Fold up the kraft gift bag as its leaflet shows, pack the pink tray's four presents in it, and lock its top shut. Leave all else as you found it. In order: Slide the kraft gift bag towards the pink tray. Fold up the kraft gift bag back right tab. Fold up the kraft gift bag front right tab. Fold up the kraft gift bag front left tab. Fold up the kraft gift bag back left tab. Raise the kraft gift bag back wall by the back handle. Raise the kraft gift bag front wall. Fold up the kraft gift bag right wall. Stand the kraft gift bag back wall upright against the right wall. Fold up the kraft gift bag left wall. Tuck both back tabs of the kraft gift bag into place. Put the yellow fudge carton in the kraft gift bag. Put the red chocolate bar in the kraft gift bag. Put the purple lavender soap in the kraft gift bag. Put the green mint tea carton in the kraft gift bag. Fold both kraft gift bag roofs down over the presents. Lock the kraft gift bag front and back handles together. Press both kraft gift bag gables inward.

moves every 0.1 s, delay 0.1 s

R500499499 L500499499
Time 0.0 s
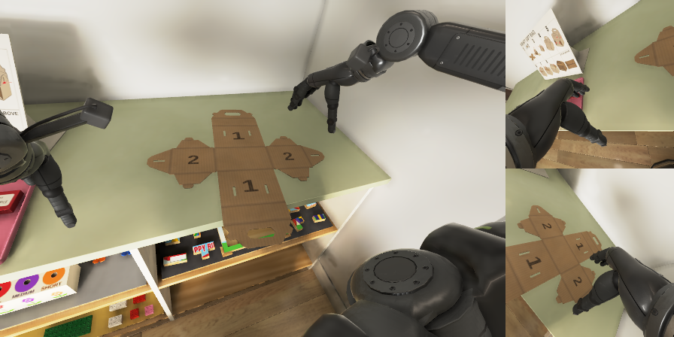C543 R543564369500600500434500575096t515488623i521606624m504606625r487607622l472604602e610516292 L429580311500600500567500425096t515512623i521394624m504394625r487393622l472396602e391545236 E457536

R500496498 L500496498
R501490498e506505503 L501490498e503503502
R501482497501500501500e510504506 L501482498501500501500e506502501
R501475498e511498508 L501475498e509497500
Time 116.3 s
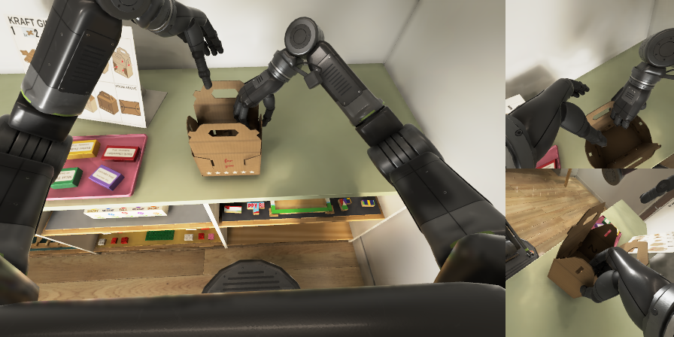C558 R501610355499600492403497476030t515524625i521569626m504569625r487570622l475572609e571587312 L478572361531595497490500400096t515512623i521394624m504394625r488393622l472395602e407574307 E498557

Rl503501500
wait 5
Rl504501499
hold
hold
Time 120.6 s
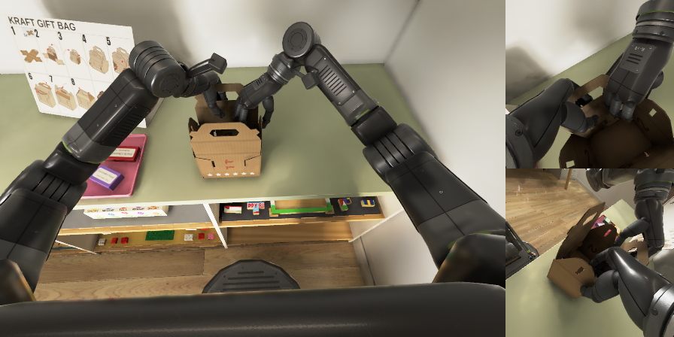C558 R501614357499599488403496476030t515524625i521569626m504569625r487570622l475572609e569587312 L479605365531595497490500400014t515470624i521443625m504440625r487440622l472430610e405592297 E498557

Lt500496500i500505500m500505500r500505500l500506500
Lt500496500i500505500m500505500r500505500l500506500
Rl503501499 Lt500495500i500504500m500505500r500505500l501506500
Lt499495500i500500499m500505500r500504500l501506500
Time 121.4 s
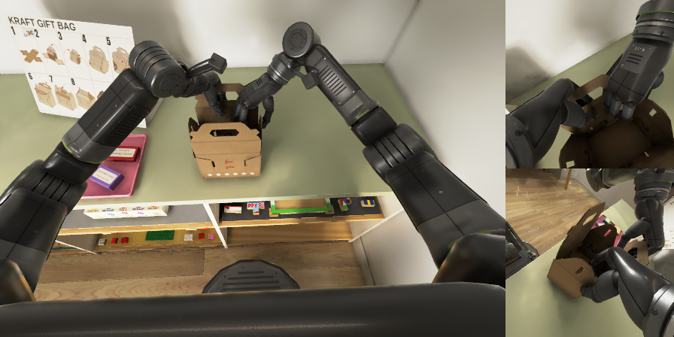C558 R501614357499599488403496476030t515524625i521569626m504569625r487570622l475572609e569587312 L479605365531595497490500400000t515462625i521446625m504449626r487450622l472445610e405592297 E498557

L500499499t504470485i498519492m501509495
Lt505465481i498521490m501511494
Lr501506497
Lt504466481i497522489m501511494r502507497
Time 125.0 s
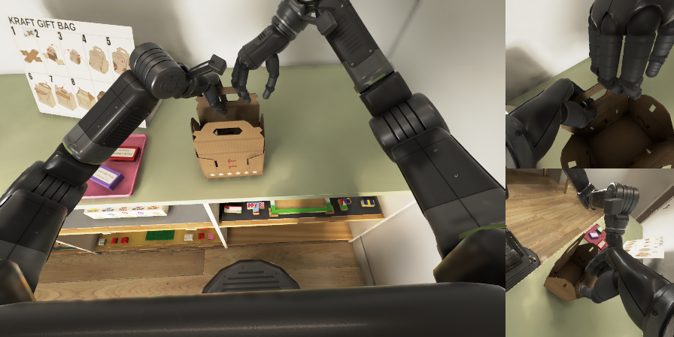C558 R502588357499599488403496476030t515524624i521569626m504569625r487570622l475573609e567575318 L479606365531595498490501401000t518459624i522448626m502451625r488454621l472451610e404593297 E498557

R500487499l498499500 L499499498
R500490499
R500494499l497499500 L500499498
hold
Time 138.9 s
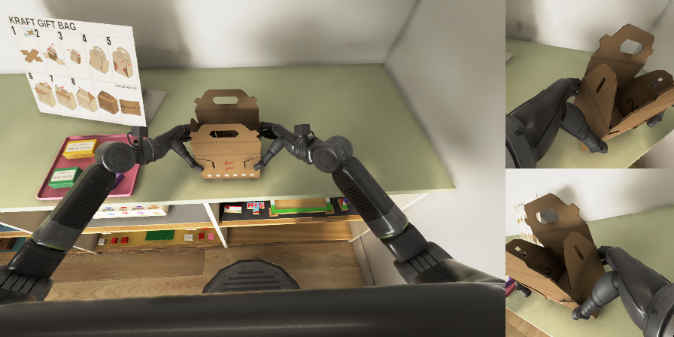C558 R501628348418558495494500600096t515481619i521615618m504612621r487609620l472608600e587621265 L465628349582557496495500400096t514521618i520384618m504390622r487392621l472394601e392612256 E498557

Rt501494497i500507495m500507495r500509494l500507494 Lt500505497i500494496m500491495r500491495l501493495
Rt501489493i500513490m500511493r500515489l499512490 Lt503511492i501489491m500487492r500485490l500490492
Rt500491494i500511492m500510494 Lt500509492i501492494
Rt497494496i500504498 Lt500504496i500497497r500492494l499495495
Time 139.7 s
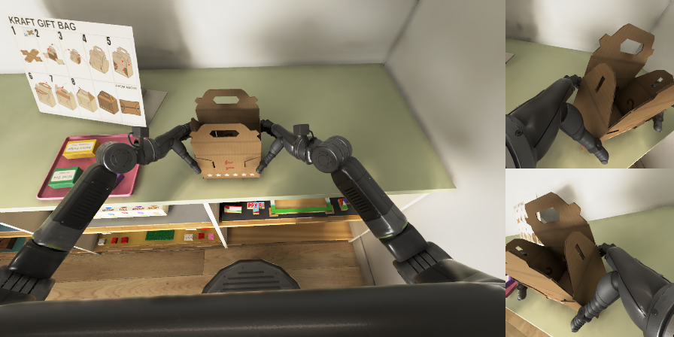C558 R501628348418558495494500600096t515469611i521624611m504625613r488626609l471621589e587621265 L465628349582557496495500400096t515531611i521375612m504376613r487375610l471380589e392613256 E498557

R514490501 L487490500
R517487501 L483487500
R519484501 L482485500
R521480501 L480480501
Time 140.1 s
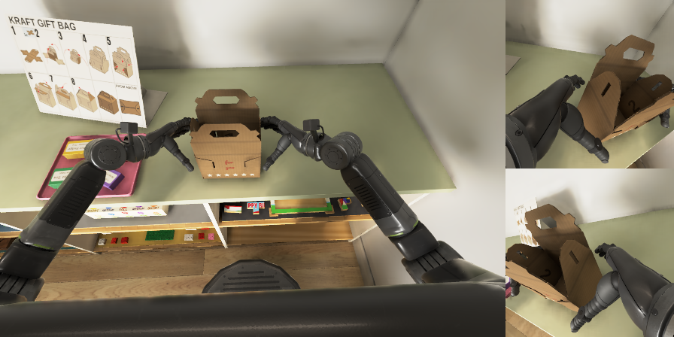C558 R507623349418558495494500600096t515469611i521624611m504625613r488626609l471621589e592619265 L459623349582557496495500400096t515531612i521375612m504375613r487375610l471379589e388609255 E498557

R523475502 L479475501
R523472502 L478471501
R521473501 L480473500
R512483500 L488483500
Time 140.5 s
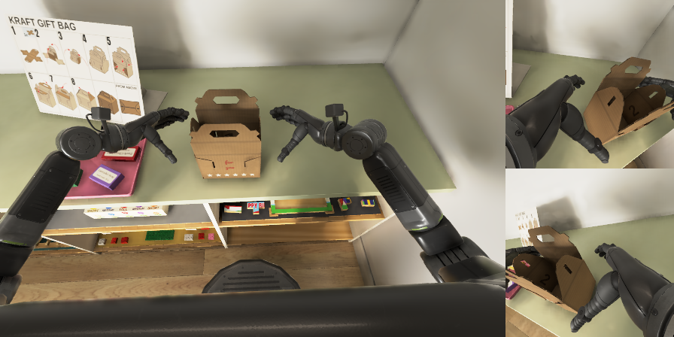C558 R516613349418558495494500600096t515469611i521624611m504625613r488626609l471621589e599614267 L450613349582557496495500400096t515531612i521375612m504375613r487375610l471379589e382604255 E498557

L496494500
R500499500 L500499500
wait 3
Li500501500
Lt500498502i499504503m500511503r500504501
Lt502492506i497509507m500546501r500526507l501512510
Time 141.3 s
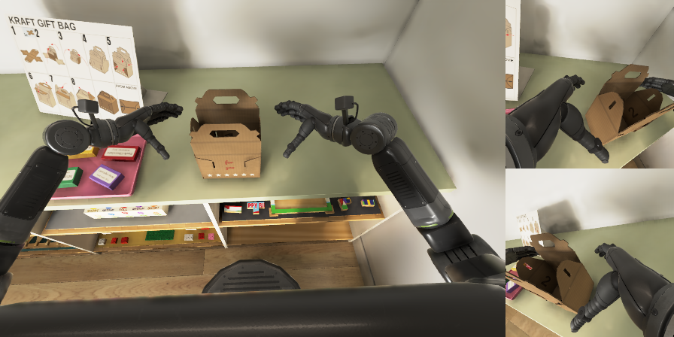C558 R517611349418558495494500600096t515469611i521624611m504625613r488626609l471621589e600613267 L449611349582557496495500400096t515531612i521376612m504375613r487375610l471379589e382603255 E498557

Lt502487509i495515510m501572480r501570492l504546517
Lt498484509i496515509m502563464r502577465l507575496
Lt499488506i497511505m499535463r503553455l507566462
Li497504502m500512478r501518468l503535456
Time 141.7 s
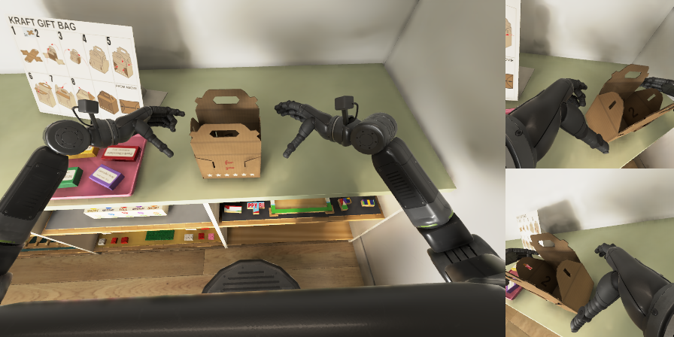C558 R517611349418558495494500600096t515469611i521624611m504625613r488626609l471621589e600613267 L449611349582557496495500400081t515517621i518391623m505450590r489453591l477442599e382603255 E498557

Lm501502493r501503485l502507475
Lm501501496r500500493l502500494
Ll500500498
hold
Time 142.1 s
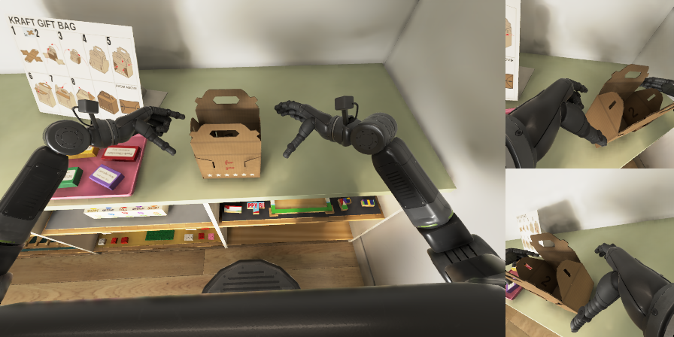C558 R517611349418558495494500600096t515469611i521624611m504625613r488626609l471621589e600613267 L449612349582557496495500400072t516512623i516394624m506456575r490460568l479461562e382603255 E498557

Rt500501501i500498502 Ll500500498
Rt501506505i500493506m500496503r500498502
Rt500512509i500488510m500489508r500492506l500496504
Rt500516510i501486510m500487510r500490508l501491508
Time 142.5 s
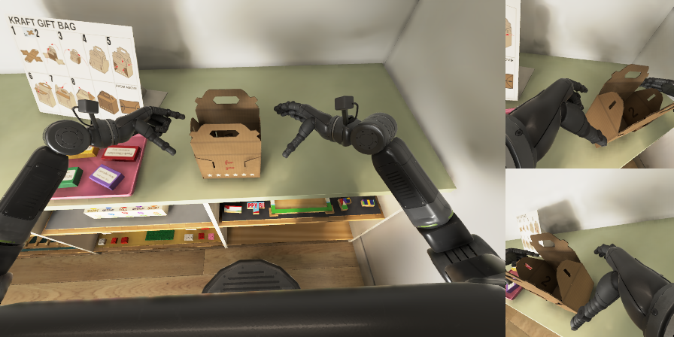C558 R517611349418558495494500600096t515472614i521621615m504623615r488625610l471621589e600613267 L449612349582557496495500400072t516512623i516394624m506456574r490460567l478461560e382603255 E498557

Rt500514507i500487507m500489508r500486509l501487511
Rm500491505r500491506l500491507
Rr500491504l500495504
Rl500496503
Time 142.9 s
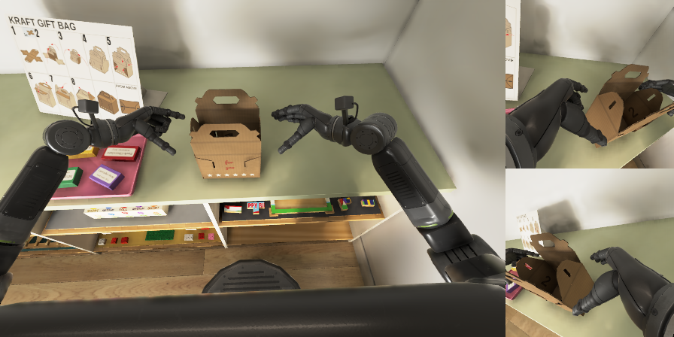C558 R517611349418558495494500600096t515487623i521606624m504609625r488611620l471608600e600613267 L449611349582557496495500400072t516512623i516394624m506456574r490460567l479461560e382603255 E498557

hold
Rm500499500l501497502
hold
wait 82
R504494499501500495500t500506501i500495501m500498500r500498500l500499501 L487498502500499508500t499499501i499507502
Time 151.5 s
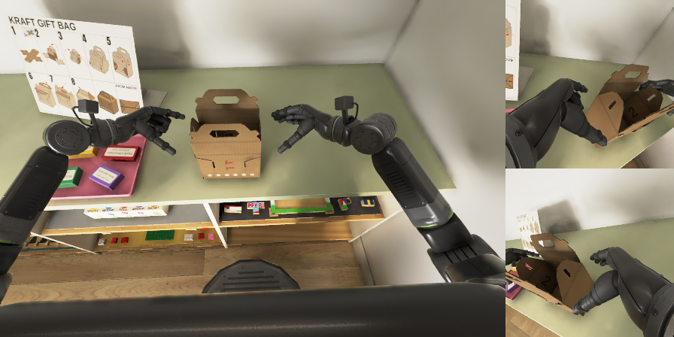C558 R517611349418558495494500600096t515488623i521606624m504606625r488607621l472604602e600613267 L449612349582557496495500400072t516512623i516394624m506456574r490460567l479461560e382603255 E498557

R507489498501500491500t500511501i500489501m500492500r500492500l500495503 L473497504500499516500t499493501i499513502
R509486498501499488500t500515501i500485501m500487500r500487500l500492504 L465496505500499520500t500488501i500517501
R509487497501499487500t500506500m500487500r500488500l500492504 L466497505499499519500t500486501i500512500
R509486497502499487500t500505500m500495500r500495500l500492504 L466497505499498520500i500503500
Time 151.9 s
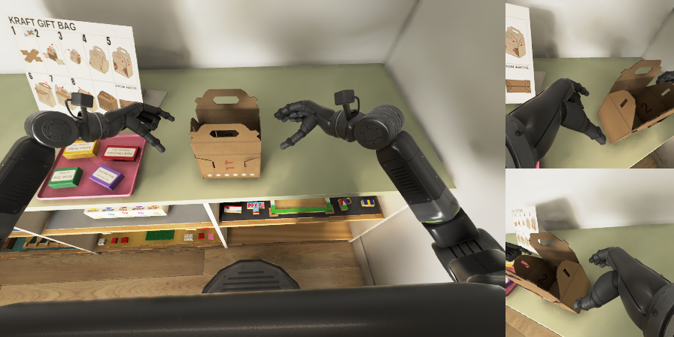C558 R520608349426567495493500600078t516501624i521592625m504596625r488596621l472598606e603608271 L438611351569573497497499400057t515505624i515410625m506456574r490460567l479461560e376595257 E498557

R509486497502499488500m500495500r500495500l500498501 L466497505499498520500i500501500
R509486497501499488500t500507500i500498500m500499500l500497501 L467497504500499520500t500497498
R509486497501499488500t499502500i500499500m500498500r500498500 L467498504500499520500t500497501i500510500m500500499r500500499l500500499
R509486497501499488500m500499500r500499500 L467500504500499520500t500499500i500501500m500501500
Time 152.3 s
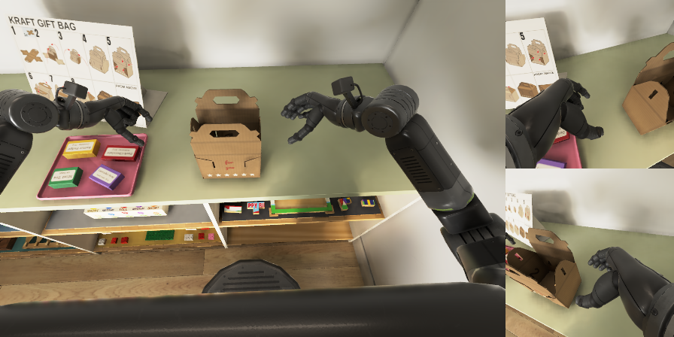C558 R524603348439579496492499600069t515506624i521589625m504591625r488590621l472593608e605603277 L424611353546589498499498400046t515495624i515413625m506456574r490460567l478461560e372587259 E498557

R508486497501499488500t500498500 L467501505499499520500t500499500
R508486497501499487500m500499500l501499500 L467503505499499520500m500500501
R509486497501499487500 L467504505499498520500i500498500
R509487497501499488500 L467506504500498520500
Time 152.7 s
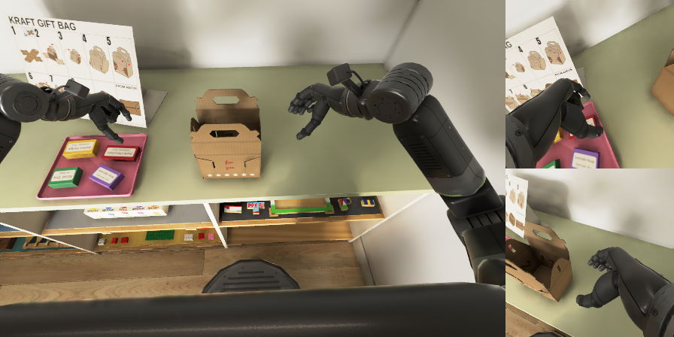C558 R527598346454589497491499600070t515505624i521589625m504590625r488590621l472591608e606597284 L409613355520598498502497400044t515494625i515413625m506457574r490460566l478461559e371583261 E498557

R509487497501499488500l500501500 L468507504500499520500
R508487497501499488500 L468509504500499520500
R508486497502499488500 L468509505499498520500
R508487497502499487500 L467511505499498520500
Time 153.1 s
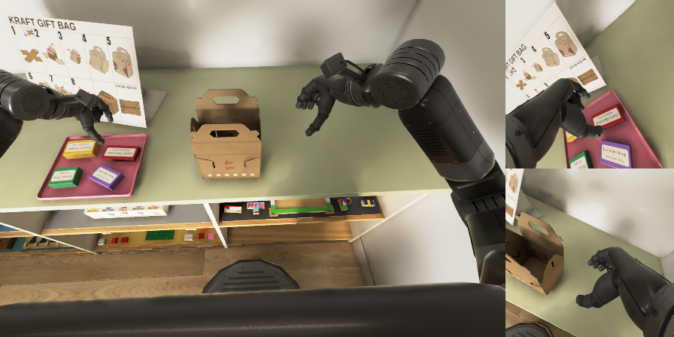C558 R531593345470595497490499599070t515504624i521589625m504590625r488590621l473592608e606591290 L394616357493600498504498400044t515494625i515413625m506456575r490460566l478461559e371581262 E498557

R509487497501499487500 L468512505500499519500
R509487497501499488500 L468513504500499520500
R508487496501499488500 L467514504500499520500
R508487496501499488500e500478512 L467513504499499520500
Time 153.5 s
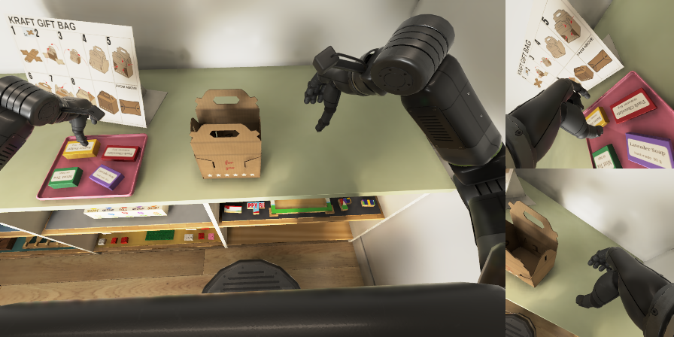C558 R535588344487599499489499599070t515504624i521589625m504590625r488590621l473592608e605584295 L380622359466594497507499400044t515494625i515413625m506456575r490460566l478461559e371582263 E498557

R508488497501499488500e504474511 L470512504499499518500
R506492498e504481506 L481507503500499512500
hold
R501499499500500500500 L500498499
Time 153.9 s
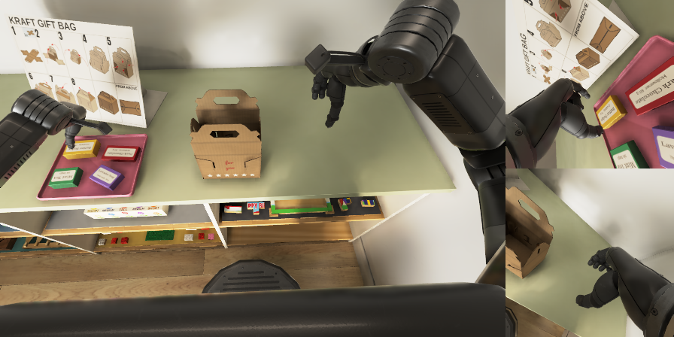C558 R538585344500600500488500599070t515504624i521589625m504590625r488590621l473592608e606578298 L369626361448585495508500400044t515494625i515413625m506456575r490460566l478461559e373584264 E498557

R501499499
hold
hold
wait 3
L502513500
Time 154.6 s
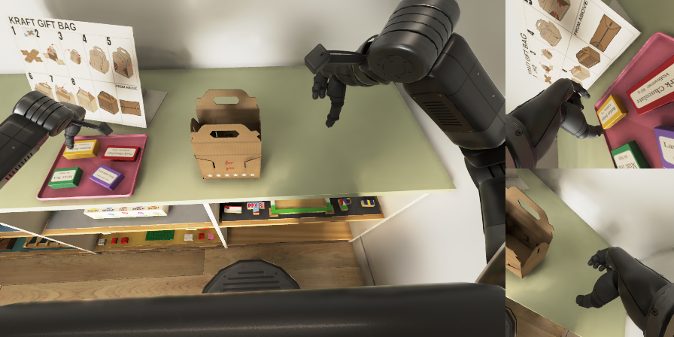C558 R538585344500600500488500599070t515504624i521589625m504590625r488590621l473592608e606578298 L369626361448585496508500400044t515494625i515413625m506456575r490460566l478461559e372584264 E498557

L502528500
L501534499
L500527499
L501523499
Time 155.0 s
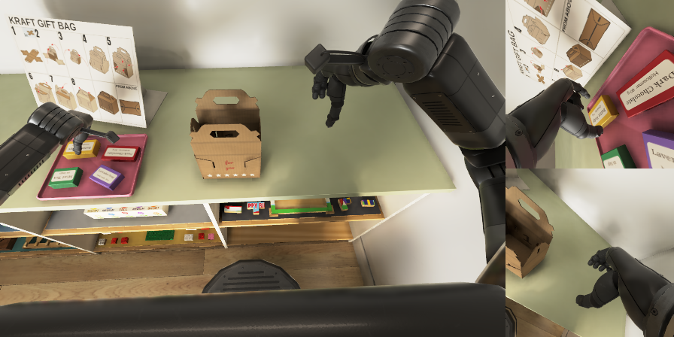C558 R538585344500600500488500599070t515504624i521589625m504590625r488590621l473592608e606578298 L369636361448585495508500400044t515494625i515413625m506456575r490460566l478461559e375588264 E498557

L501519499
L501511499500499501500
hold
L501499500
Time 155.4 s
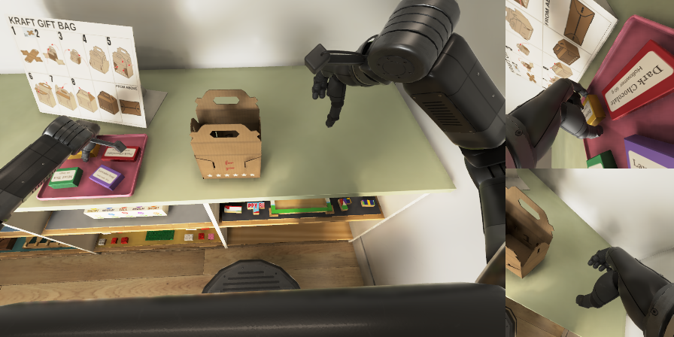C558 R538585344500600500488500599070t515504624i521589625m504590625r488590621l473592608e606578298 L369643361447585495509500400044t515494625i515413625m506456575r490460566l478461559e376591264 E498557

hold
hold
Lt500496500i500505500
hold
hold
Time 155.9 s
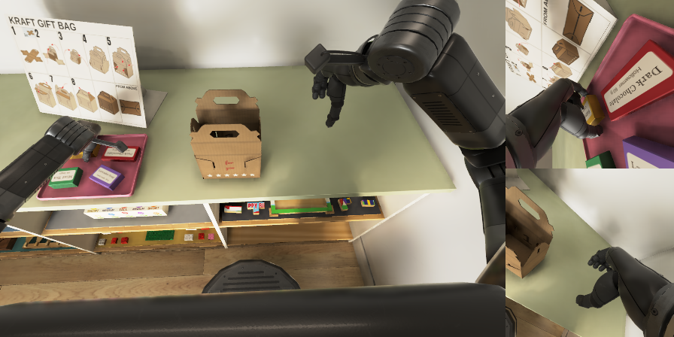C558 R538585344500600500488500599070t515504624i521589625m504590625r488590621l473592608e606578298 L369643361447585495509500400040t515491625i515417626m506456575r490460566l478461559e376591264 E498557

Lt500497500i500505500
Lt500497500i500505500
Lt500497500i500505500
Lt500497500i500501500
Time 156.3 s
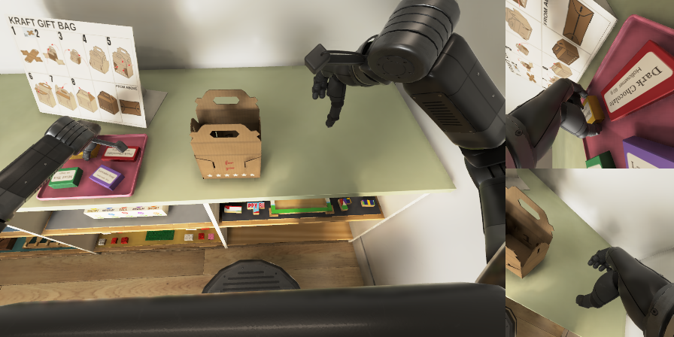C558 R538585344500600500488500599070t515504624i521589625m504590625r488590621l473592608e606578298 L369643361447585495509500400035t515488625i515421626m506456575r490460566l478461559e376591264 E498557

Li500504500m500500499
Lt501492499i501509499m500500497r500500498l501499498
Lt501488499i501514498r500500497
Lm500500497l501499497
Lt500486498i501514498m500500497r500500497
L501494499m500500497r500500497l501500498
L501487499m500500497l500500498
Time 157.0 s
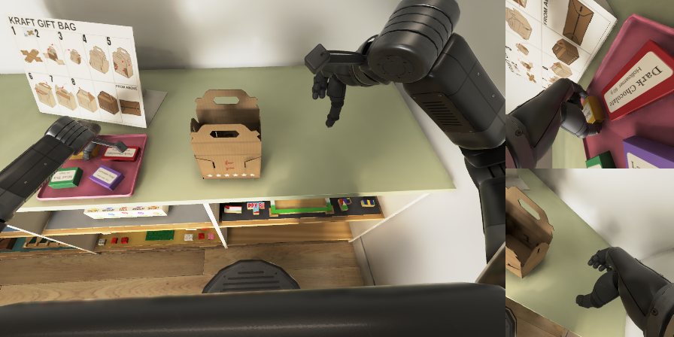C558 R538585344500600500488500599070t515504624i521589625m504590625r488590621l473592608e606578298 L369643361447585495509500400032t515487624i515423625m506456570r490460562l479460556e376590264 E498557

L502476499500501500500m500500497r500500497l500500498
L504466499499503500500e491483500
L511456498497508499500m500500497r500499497l500499498
L520447496494514498500
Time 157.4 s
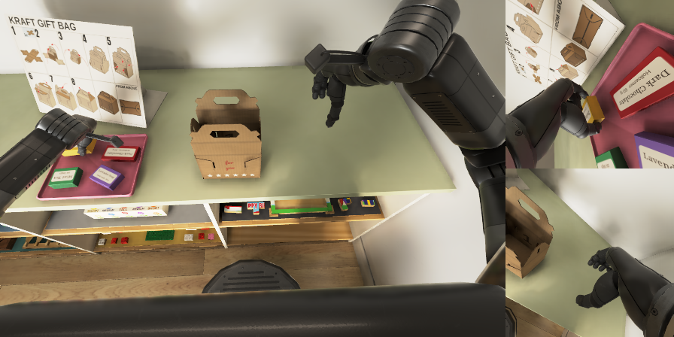C558 R538585344500600500488500599070t515504624i521589625m504590625r488590621l473592608e606578298 L370633361447585496506499400032t515487624i515423625m506456567r490460559l478460554e373585264 E498557

L528443494491520496500m500500497r500499498l500499498
L532441494490523496500
L533441494489524496500
L535441494489525496500m500499499r500499499l500499499
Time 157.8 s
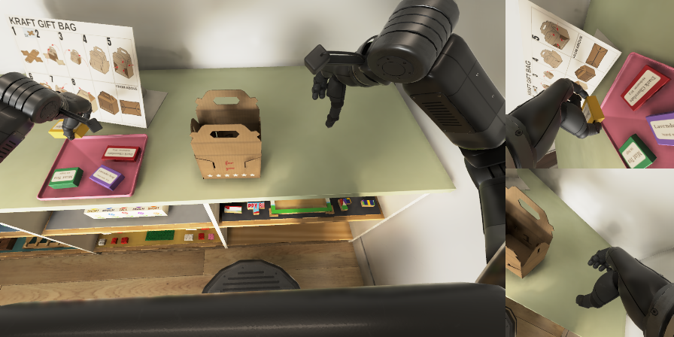C558 R538585344500600500488500599070t515504624i521589625m504590625r488590621l473592608e606578298 L381611359450587500478488403032t515487624i515423625m506456564r490459557l478459552e370575266 E498557

L536443494489525496500
L539445494489525496500
L545448493489525496500
L550455492489524496500
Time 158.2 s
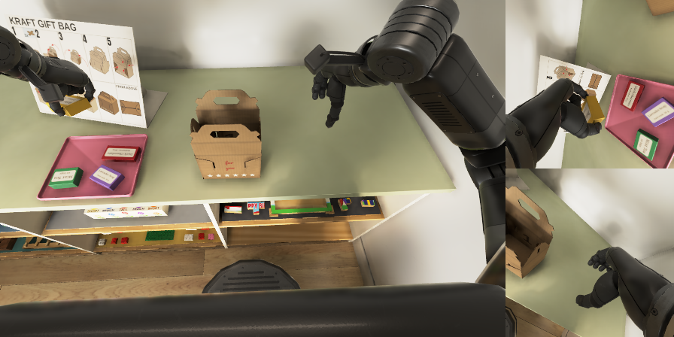C558 R538585344500600500488500599070t515504624i521589625m504590625r488590621l473592608e606578298 L395589357455589503446476419033t515487624i515423625m506455563r490458556l478458551e373570276 E498557

L556463491489523496500
L560471490490522496500e520484535
L563479490491520497500e518479530
L564485489492518497500e517474527
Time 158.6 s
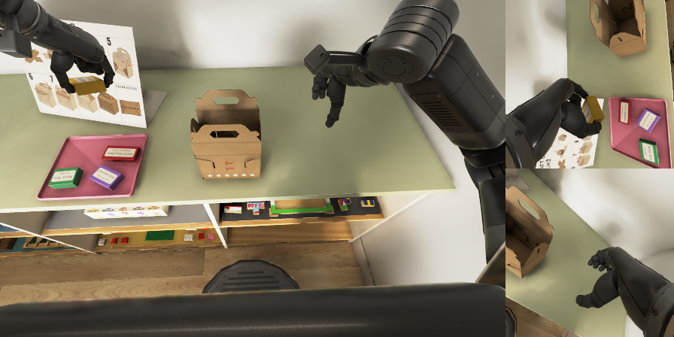C558 R538585344500600500488500599070t515504624i521589625m504590625r488590621l473592608e606578298 L415577354460592504425470441033t515487624i515423625m506455563r490458556l478458551e379566287 E498557

L566490489492517497500e522479528
L566492489492517497500e525479528
L566492490492517497500e530483529
L565492490492517497500
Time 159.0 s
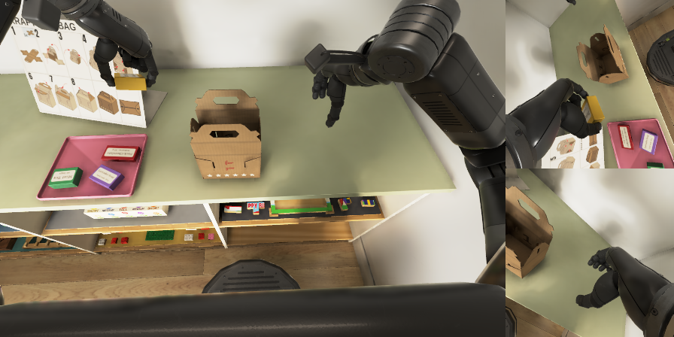C558 R538585344500600500488500599070t515504624i521589625m504590625r488590621l473592608e605578298 L441572349464593502412467466033t515487624i515423625m506455563r490458556l478458551e387557298 E498557

L565492489492517496500e538488528
L565492489493517496500e541485526
L551493491494514497500e534488519
L527497494
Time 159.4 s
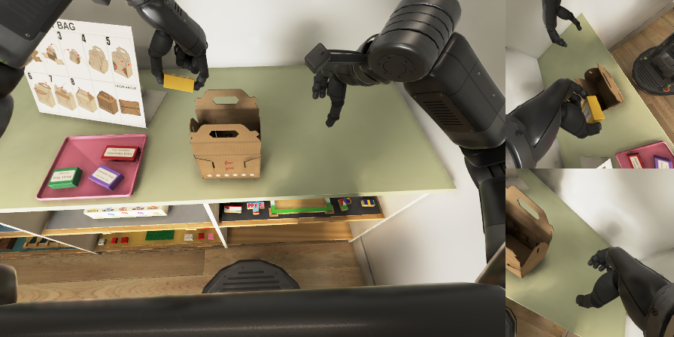C558 R538585343500600500488500599070t515504624i521589625m504590625r488590621l473592608e605577298 L471569344468595500405468495033t515487624i515423625m506455563r490458556l478458551e406550311 E498557

L506498498
hold
hold
hold
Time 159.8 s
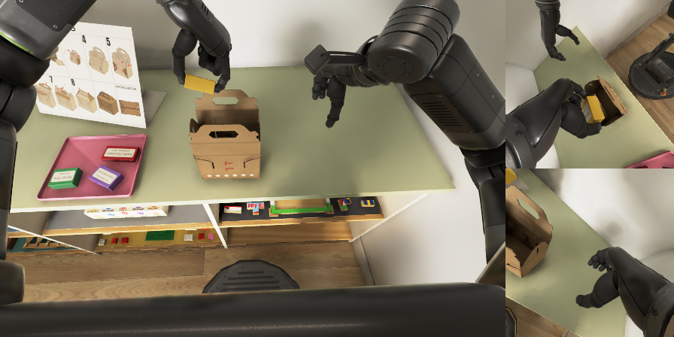C558 R538585343500600500488500599070t515504624i521589625m504590625r488590621l473592608e605578298 L475569344469595499405469499033t515487624i515423625m506455563r490458556l478458551e408550312 E498557

hold
L499499499
hold
hold
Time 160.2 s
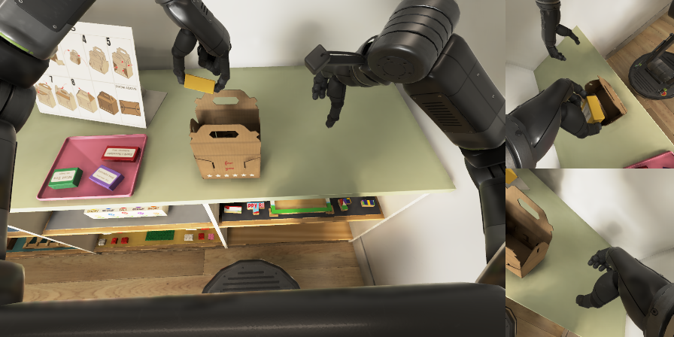C558 R538585343500600500488500599070t515504624i521589625m504590625r488590621l473592608e605578298 L474569344469595499405469499033t515487624i515423625m506455563r490458556l478458551e407550312 E498557

hold
L499516499
L499534499
L499546499
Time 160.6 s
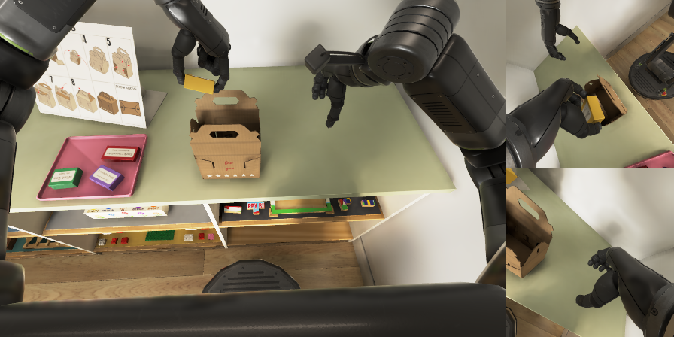C558 R538585343500600500488500599070t515504624i521589625m504590625r488590621l473592608e605578298 L474573344469595499405469499033t515487624i515423625m506455563r490458556l478458551e406554311 E498557

L499546499
L499546499
L500547499
L500546499
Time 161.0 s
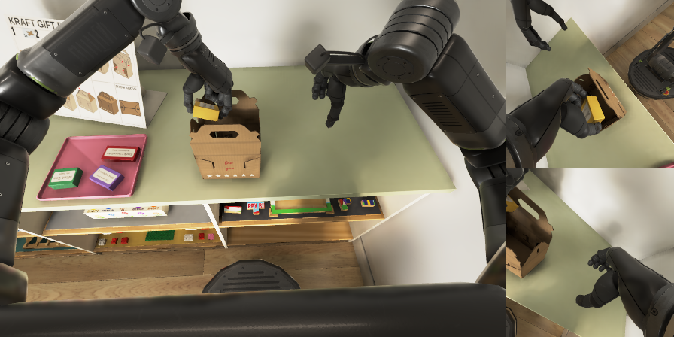C558 R538585343500600500488500599070t515504624i521589625m504590625r488590621l473592608e605578298 L474590344469595499405469499033t515487624i515423625m506455563r490458556l478458551e404562309 E498557

L500547498
L499546499e497520493
L500545499
L499541499
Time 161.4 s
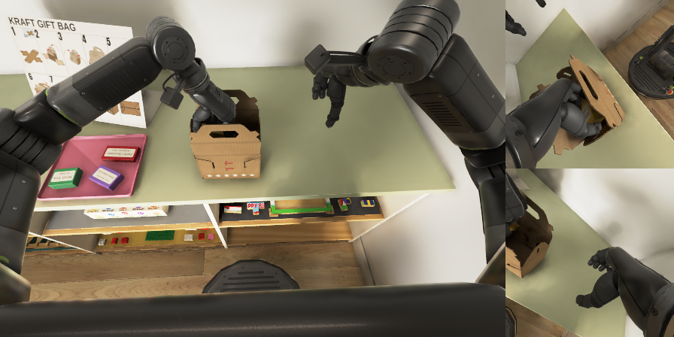C558 R538585343500600500488500599070t515504624i521589625m504590625r488590621l473592608e605578298 L474612344469595499405469499033t515487624i515423625m506455563r490458556l478458551e402573306 E498557

L500536499
L499529499
L500523499
L500519499501500500500
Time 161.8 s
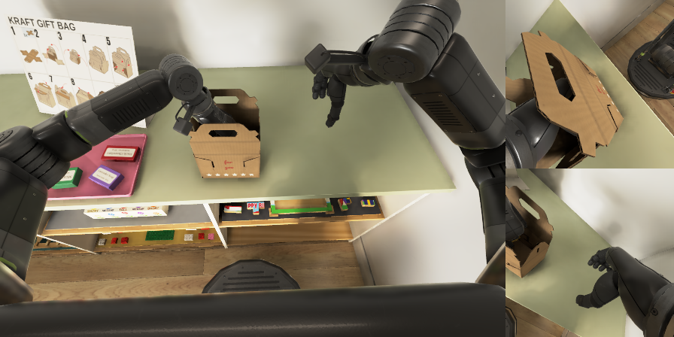C558 R538585343500600500488500599070t515504624i521589625m504590625r488590621l473592608e605578298 L474625344469595499405469499033t515487624i515423625m506455563r490458556l478458551e403578304 E498557

L500518499
L500511499
hold
hold
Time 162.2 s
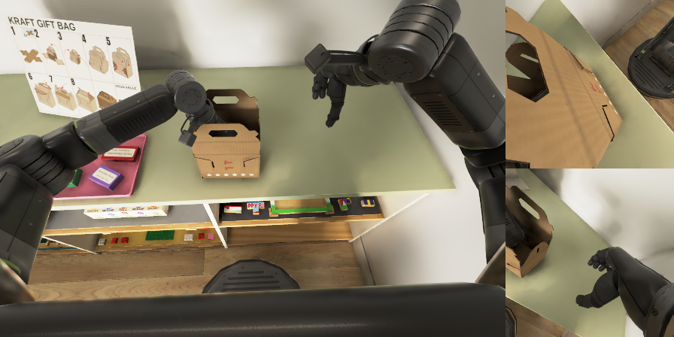C558 R538585343500600500488500599070t515504624i521589625m504590625r488590621l473592608e605578298 L474632344469595500405469499033t515487624i515423625m506455563r490458556l478458551e403582302 E498557

hold
Lt500493499i501507499
Lt499500500i500501500
Lt500501500i500499500
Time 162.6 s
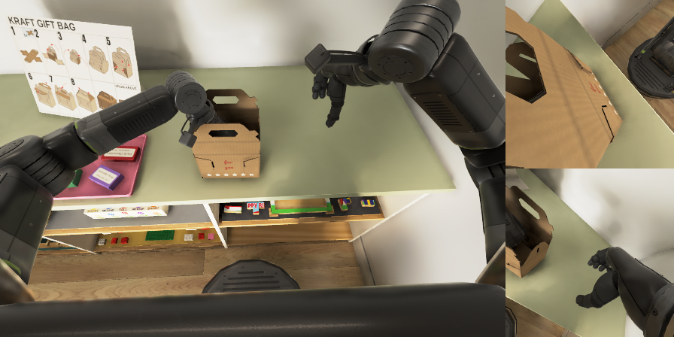C558 R538585343500600500488500599070t515504624i521589625m504590625r488590621l473592608e605578298 L474632344469595500405469499033t515487624i515422625m506455563r490458556l478458551e403582302 E498557

Lt500501500i500498500
Lt500502500i500498500
Lt500502500i500498500
Lt500506500i500493500m500501504r500500503l501502502
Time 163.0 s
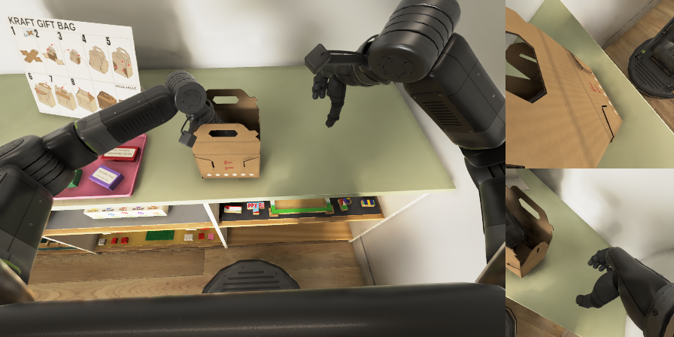C558 R538585343500600500488500599070t515504624i521589625m504590625r488590621l473592608e605578298 L474632344469595500405469499038t514490624i515419625m506455563r490458556l478458551e403582302 E498557

Lm500501506r500501504l500501503
Lt500502500m500500506r500503505l501502505
Lm500500506r500501506
L500487499m500500505
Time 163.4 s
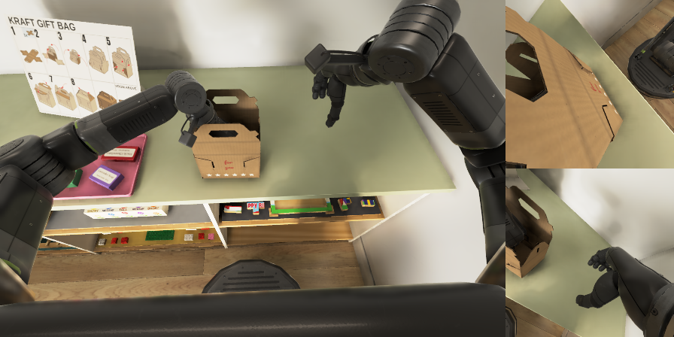C558 R538585343500600500488500599070t515504624i521589625m504590625r488590621l473592608e605578298 L474632344469595500405469499044t515494624i515413625m506456569r490460561l478460555e403582302 E498557

L500466499m500501504r500499503l500500502
L500448499r500500502
L499442499m500500501r500500502l500500502e499472510
L499441499e500470510
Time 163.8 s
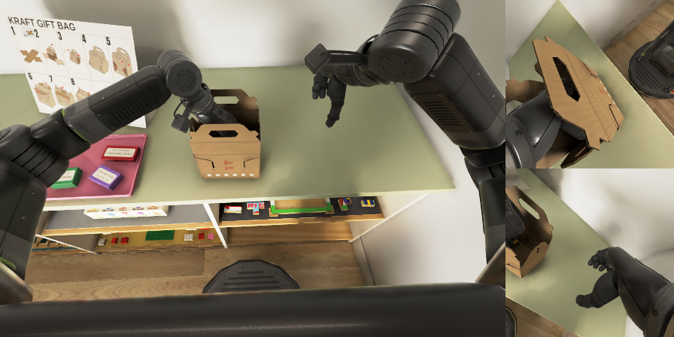C558 R538585343500600500488500599070t515504624i521589625m504590625r488590621l473592608e605578298 L474618344469595500405469499043t514493624i515413625m506457574r490460565l478460557e403577304 E498557

L499442500
L500443499l500500501
L500442499
L492449500501497501500
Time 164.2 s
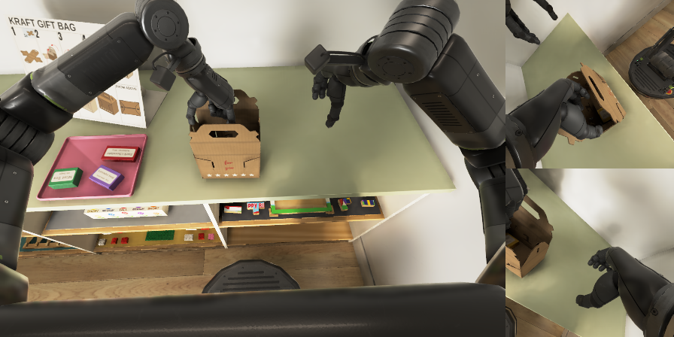C558 R538585343500600500488500599070t515504624i521589625m504590625r488590621l473592608e605578298 L474595344469595500405469499043t514493624i515413625m506457574r490460566l478460559e403566308 E498557

L479458502505492502500l501501501
L463474505508486503500
L452492506510481504500
L446503507512479505500
